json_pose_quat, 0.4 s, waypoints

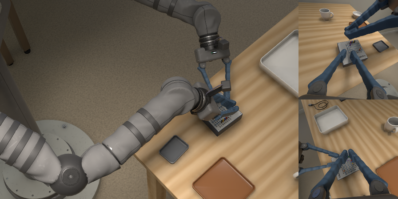R 754 -86 96, 66 27 -71, 38 -93 0, 2. L 731 -30 53, 24 -81 -54, -96 -28 0, 14. Camera 564 -750 1315, -4 49 -87, 100 4 -2
{"right": {"position": [0.754, -0.086, 0.096], "rotation": [0.073, -0.906, -0.178, -0.377], "gripper": 0.002}, "left": {"position": [0.731, -0.030, 0.053], "rotation": [0.286, 0.703, -0.527, 0.383], "gripper": 0.014}}

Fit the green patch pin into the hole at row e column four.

{"right": {"position": [0.730, -0.080, 0.090], "rotation": [0.073, -0.907, -0.178, -0.375], "gripper": 0.000}, "left": {"position": [0.728, -0.027, 0.038], "rotation": [0.282, 0.708, -0.528, 0.375]}}
